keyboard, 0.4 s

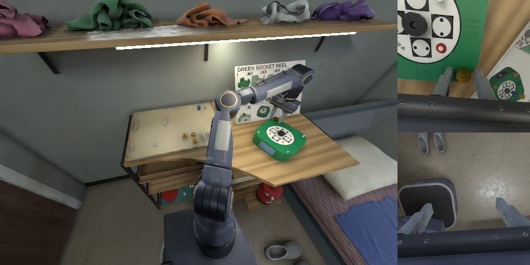R 419 467 -350, 0 100 0, 20 0 -98, 110. L 400 453 522, 1 100 0, -61 0 79, 38. Base. Head 78 47. Camera 1309, 0 73 68, 100 0 0

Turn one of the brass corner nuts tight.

L> r1 q28
